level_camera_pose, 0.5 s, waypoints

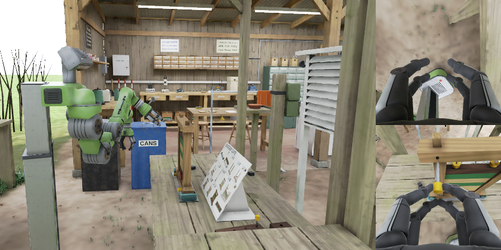R -162 303 1779, 75 65 10, 13 0 -99, 12, tips 18 -15 146, 18 13 146, -18 4 146, -18 -7 146. L -439 562 2135, 1 100 -7, 98 -2 -21, 34, tips 18 25 147, 18 -25 147, -18 -25 147, -18 25 146. Base. Camera 1364, 0 18 98, 100 -1 0
R460576695575565510513500401012t500500500i500500500m500500500r500500500 L390640784501600493598498479034t500500500i500500500m500500500r500500500 B500500500

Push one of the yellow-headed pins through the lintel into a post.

R465575695575565510513500401000t500514494i500481491m500481490r500518490 Li500500499
